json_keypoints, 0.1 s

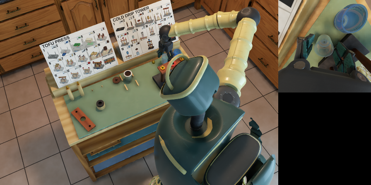R 649 -515 92, 0 0 -100, -100 -7 0, 70. Base. Camera -193 465 1627, 42 -36 -83, -71 -70 -6
{"arm": {"points": [650.0, -515.3, 212.4, 694.3, -511.6, 92.2, 604.5, -517.9, 92.7]}, "base": [0.0, 0.0, 0.000]}

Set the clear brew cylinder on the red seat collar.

{"arm": {"points": [649.7, -515.4, 212.7, 680.6, -512.6, 92.6, 617.8, -517.0, 92.8]}, "base": [0.0, 0.1, 0.000]}
